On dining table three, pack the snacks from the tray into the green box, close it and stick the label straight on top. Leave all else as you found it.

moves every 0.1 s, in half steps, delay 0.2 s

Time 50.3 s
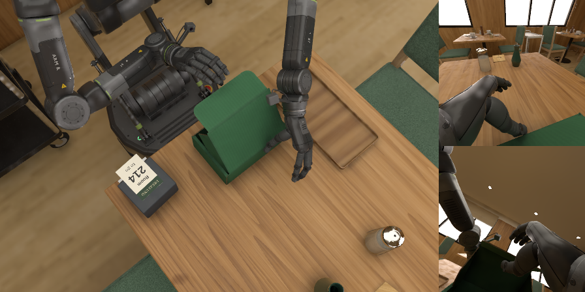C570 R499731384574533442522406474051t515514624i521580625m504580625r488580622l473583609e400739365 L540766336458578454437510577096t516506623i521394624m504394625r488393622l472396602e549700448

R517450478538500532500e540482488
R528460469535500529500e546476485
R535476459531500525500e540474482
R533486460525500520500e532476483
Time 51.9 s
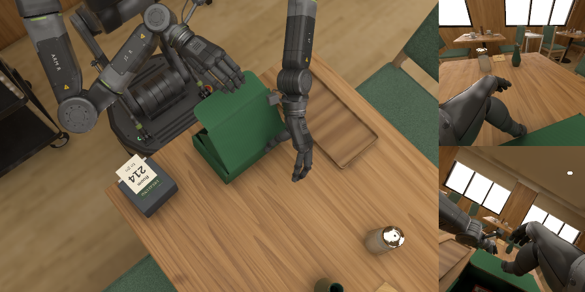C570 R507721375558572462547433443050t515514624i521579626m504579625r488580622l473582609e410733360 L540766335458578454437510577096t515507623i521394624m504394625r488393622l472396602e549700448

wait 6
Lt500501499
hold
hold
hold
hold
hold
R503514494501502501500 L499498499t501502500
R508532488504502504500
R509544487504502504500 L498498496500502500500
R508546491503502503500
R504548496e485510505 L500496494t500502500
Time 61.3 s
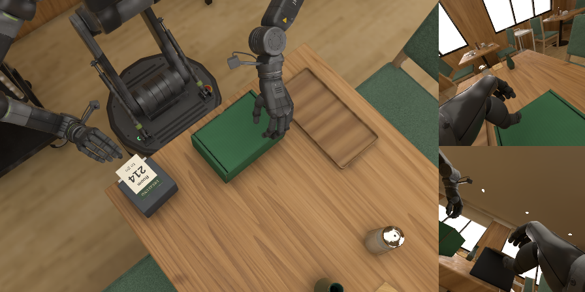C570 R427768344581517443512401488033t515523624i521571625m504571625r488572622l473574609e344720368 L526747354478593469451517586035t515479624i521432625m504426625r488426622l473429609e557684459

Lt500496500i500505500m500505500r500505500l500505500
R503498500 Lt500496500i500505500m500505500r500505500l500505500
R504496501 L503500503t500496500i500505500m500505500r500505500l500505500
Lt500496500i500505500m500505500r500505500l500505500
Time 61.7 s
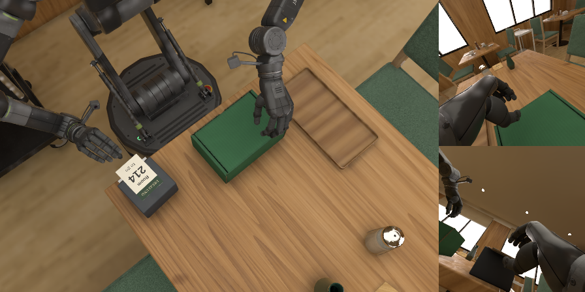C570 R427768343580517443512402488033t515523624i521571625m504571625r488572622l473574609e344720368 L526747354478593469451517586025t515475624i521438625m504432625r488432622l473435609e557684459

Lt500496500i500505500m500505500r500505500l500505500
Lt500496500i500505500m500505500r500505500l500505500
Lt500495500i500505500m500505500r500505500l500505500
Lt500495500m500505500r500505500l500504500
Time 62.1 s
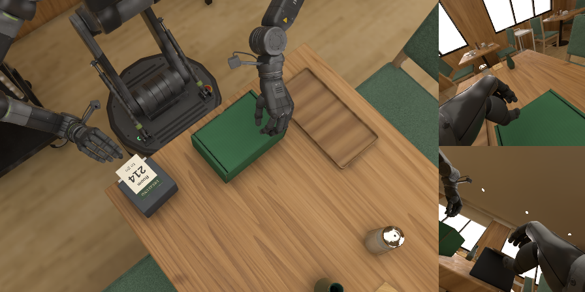C570 R427768343580517443512402488033t515523624i521571625m504571625r488572622l473574609e344720368 L527747354478593469451517586013t515470624i521445626m504439625r488439622l473442609e557684459

Lt500495500m500505500r500505500
Lt500495500m500505500r500505500
R504500498t500502500i500497500m500497500r500497500l500497500 Lt500495500m500505500r500505500
R515500487t500504500i500496500m500495500r500495500l500496500 Lt500495500
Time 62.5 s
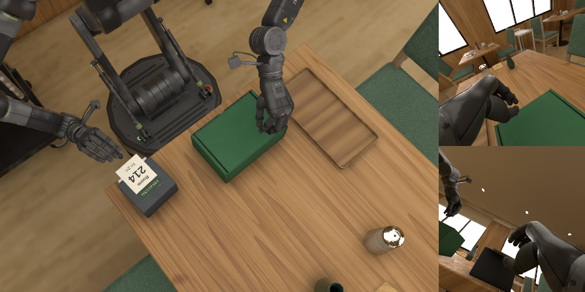C570 R427768343580517443512402488033t515523624i521571625m504571625r488572622l473574609e344720368 L527747354478593469451517586004t515465624i521449626m504444625r488444622l473446609e557684459

R527500476i500496500m500495500r500495500l500495500 Lt500495500
R532500470t500504500i500496500m500495500r500495500l500495500 Lt500497499i500502499
R531502472t500503500i500496500m500495500r500495500l500495500 Lt501491497i500506498m500503499
R519500482t500503500i500496500m500495500r500495500l500495500 Lt501484494i499510496m500505498
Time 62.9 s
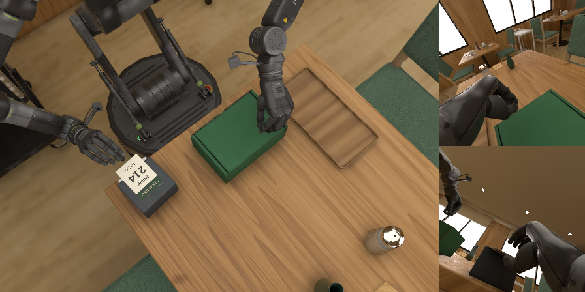C570 R430768341580517443512401488026t515526624i521568625m504567625r488568622l473571609e346721368 L526747354478593469451517586000t515460625i521448626m504449625r488449622l473447609e557684459

Rt500503500i500496500m500495500r500495500l500495500 Lt500493498i500505498m500502499
Rt500503500i500495500m500495500r500495500l500495500 Lt500497499i500503499m499500500
Rt500504500i500495500m500495500r500495500l500495500 Li500503499m500499500
Rt500504500i500495500m500495500r500495500l500495500 Lt501498499
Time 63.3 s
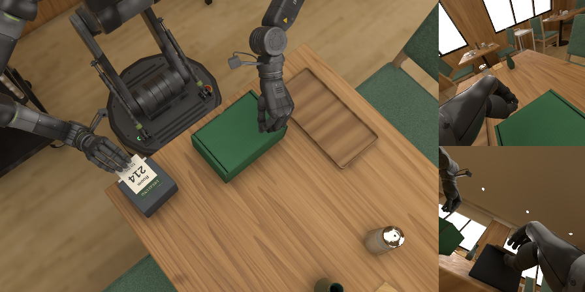C570 R434768337580517443512402488017t515530624i521562625m504561625r488561622l473564609e348722367 L527747354478593469451517586000t515458624i521449626m504451625r488449622l473447609e557684459

R501498501t500504500i500495500m500495500r500495500l500495500
Rt500504500i500495500m500495500r500495500l500495500 Lm500501500
Rt500504500i500495500m500495500r500495500l500495500 Lt500497499
Rt499504500i500495500
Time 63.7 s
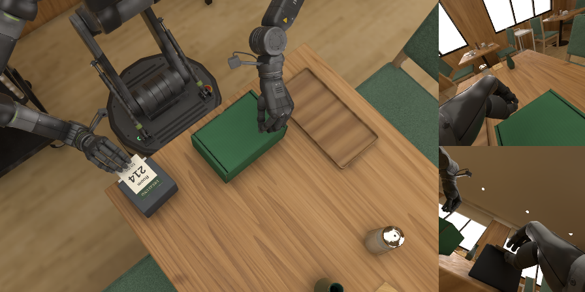C570 R433768337580517443512402488007t515534624i521557625m504555626r488556622l473558609e348722367 L527747354478593469451517586000t515459624i521449626m504450625r488449622l473447609e557684459

Rt499504500
Rt500505500
Rt500504500
Rt500505499i500496499m501497499l500495500
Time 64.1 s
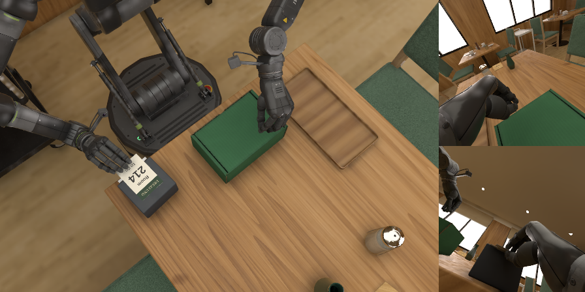C570 R434768337580517443512402488000t515537625i521552626m504552626r488551622l473554609e348722367 L527747354478593469451517586000t515459624i521449626m504451625r488449622l473447609e557684459

R501494501t501508497i499494498m501495498r500498499
R499478504t501512495i499492497m501494497r500497499
R496458507i499494497m500495497
R491436513t501514496i500493498m500495498
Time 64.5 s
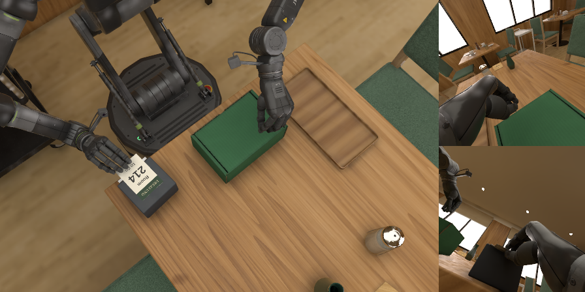C570 R433768337580517443512402488000t515538625i521550626m504551626r487551622l473549610e347721367 L527747354478593469451517586000t515459624i521449626m504451625r488449622l473447609e557684459

R492426517t501512496
R517428523i499492497
R550440531
R584462538499502499500e525526493
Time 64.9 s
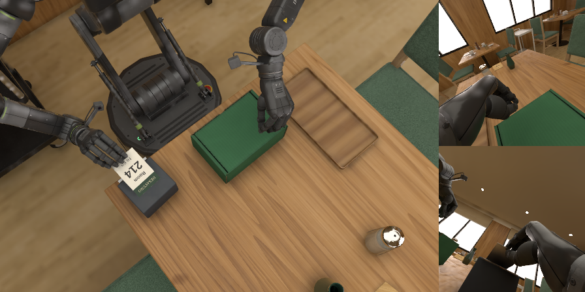C570 R432758339580517443512402488000t516539624i522551626m504550626r487549621l473549609e343714365 L527747354478593469451517586000t515459624i521449626m504451625r488449622l473447609e557684459

R603480542499504499500e545552498
R613492542e560570503
R613492542500504500500e564570507
R613494545
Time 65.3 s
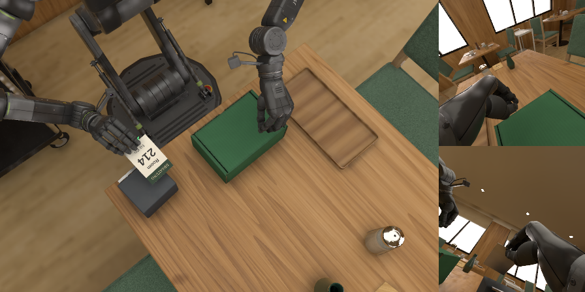C570 R448750346579517441512401488000t515539624i520550625m504550626r487549621l473549609e349720365 L527747354478593469451517586000t515459624i521449626m504451625r488449622l473447609e557684459

R613492545500504500500
R611494544
R613494542500504500500
R613494542
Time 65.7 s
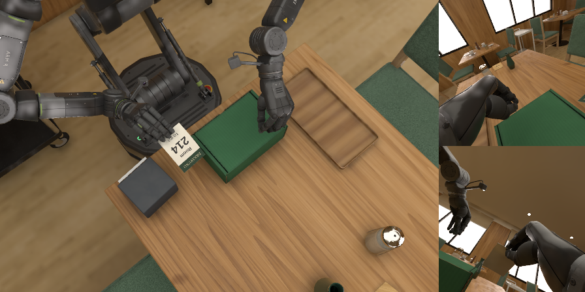C570 R470749354577517439511401487000t515539624i520550625m504550626r487549621l473549609e364734367 L527747354478593469451517586000t515459624i521449626m504451625r488449622l473447609e557684459

R610494543500504500500
R608494541e602540527
R601498540500504500500e599532528
R578504530
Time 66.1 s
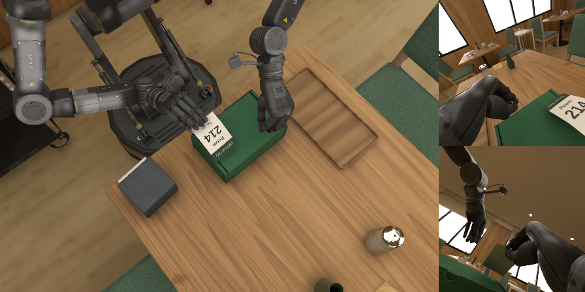C570 R489748360576516437511401487000t515539624i520550625m504550626r487549621l473549609e378743372 L527747354478593469451517586000t515459624i521449626m504451625r488449622l473447609e557684459

R549512520
R523510510
hold
hold
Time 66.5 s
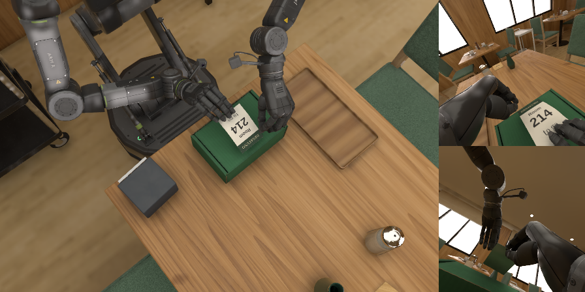C570 R506750367575516436510401487000t515539624i520550625m504550626r487549621l473548609e395748377 L527747354478592469451517586000t515459624i521449626m504451625r488449622l473447609e557684459

hold
hold
hold
R494498500
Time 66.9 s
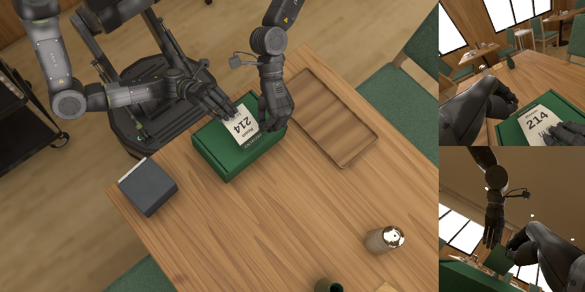C570 R507750367575516436511401487000t515539624i520550625m504550626r487549621l473548609e395748377 L527747354478592469451517586000t515459624i521449626m504451625r488449622l473447609e557684459

hold
hold
hold
R499512501501500501500
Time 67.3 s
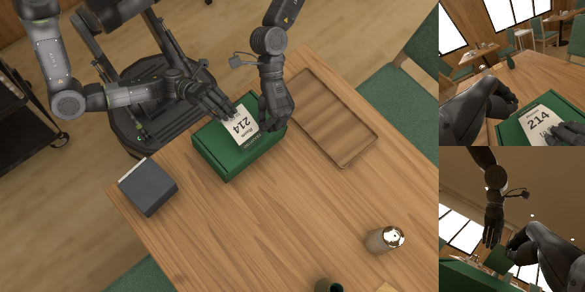C570 R506750367575517436511401487000t515539624i520550625m504550626r487549621l473548609e394748377 L527747354478592469451517586000t515459624i521449626m504451625r488449622l473447609e557684459

R497524503503500503500
R495532506507500507500
R495528506512500511500 L494500500
R493524507518500516500 L477510495
R495522506522500520500 L456520492
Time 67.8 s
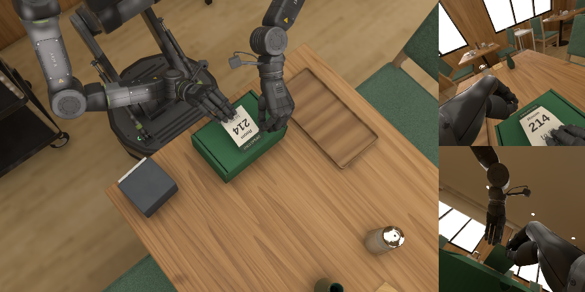C570 R506755367575521437513402484000t515539624i520550625m504550626r487549621l473548609e394749378 L527747354478592469451517586000t515459624i521449626m504451625r488449622l473447609e557684459

R493516505525500520500 L441530490
R494510503524500519500 L441532490e480532466
R496504504516500512500 L454536494
L473534497
